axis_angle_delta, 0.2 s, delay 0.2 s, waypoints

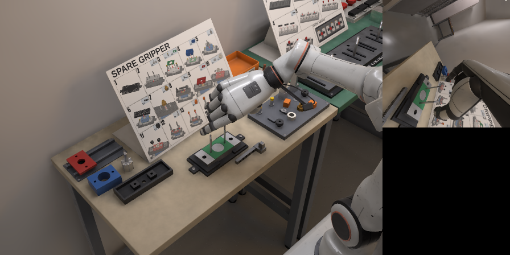R 498 60 127, 55 16 -82, -2 98 18, 62, tips 22 9 177, 22 123 178, 9 62 105, -14 57 94, -30 55 84. Base. Camera -169 690 942, 58 -46 -67, -65 -76 -4

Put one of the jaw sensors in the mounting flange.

position: 0.0 0.0 0.3; rotation: -1.00 -0.08 0.01 0.8; gripper: 6.0; thumb: 0.0 0.2 0.0; index: 0.0 -0.2 0.0; middle: 0.0 0.0 -0.1; ring: 0.0 0.0 0.0; little: 0.0 0.0 0.0
base: 0.0 0.0 0.0
